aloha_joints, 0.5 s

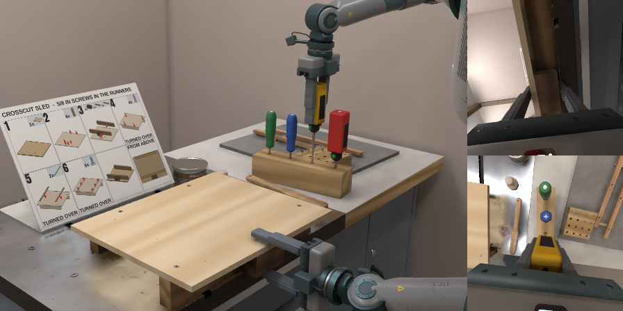R joints 54 90 -70 124 -101 75 66, 392 -512 200, 2 -1 -100, -50 -87 0, 42. L joints -23 -7 -12 98 -70 24 146, 464 -29 43, 85 -53 0, 0 0 -100, 70. Torso joints 909. Base. Camera 310 1064 624, 18 -93 -32, -98 -19 1
[-0.409, -0.128, -0.214, 1.714, -1.223, 0.423, 2.547, 0.54, 0.934, 1.576, -1.227, 2.170, -1.760, 1.316, 1.145, 0.33, 0.909, 0.000, 0.000, 0.000]

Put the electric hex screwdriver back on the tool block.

[-0.409, -0.128, -0.213, 1.714, -1.222, 0.425, 2.545, 0.54, 0.911, 1.566, -1.243, 2.162, -1.790, 1.285, 1.154, 0.25, 0.910, 0.000, 0.000, 0.000]
